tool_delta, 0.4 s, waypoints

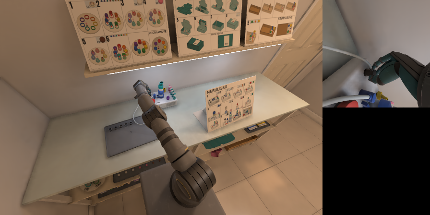R -95 640 721, 47 87 17, -35 0 94, 13, tips 11 24 104, 19 52 106, 1 48 105. Base. Head -19 49. Camera 735, 0 75 66, 100 0 0

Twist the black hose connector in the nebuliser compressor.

R462468469493508486517t501493499i500509499m503511500 B500499500
